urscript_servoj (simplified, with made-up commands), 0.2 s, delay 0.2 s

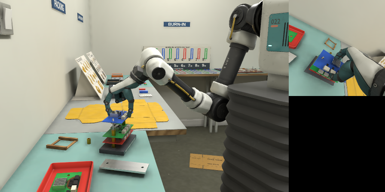R joints 14 5 115 -20 -94 32, 462 -321 930, 4 -4 -100, 77 -63 6, 55, tips 15 11 125, 24 81 125, 7 81 125, -10 43 56, -22 42 51. Torso joints 364. Base. Camera 757 500 1190, -42 -88 -22, -90 43 0
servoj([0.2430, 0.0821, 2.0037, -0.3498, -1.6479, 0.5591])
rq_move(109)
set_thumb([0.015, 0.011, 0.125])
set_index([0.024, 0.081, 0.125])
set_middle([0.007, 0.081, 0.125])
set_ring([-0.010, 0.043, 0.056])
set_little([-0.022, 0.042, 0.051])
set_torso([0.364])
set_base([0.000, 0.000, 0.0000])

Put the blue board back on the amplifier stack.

servoj([0.2328, 0.0813, 1.9945, -0.3507, -1.6296, 0.5662])
rq_move(147)
set_thumb([0.016, 0.029, 0.123])
set_index([0.023, 0.071, 0.125])
set_middle([0.007, 0.071, 0.123])
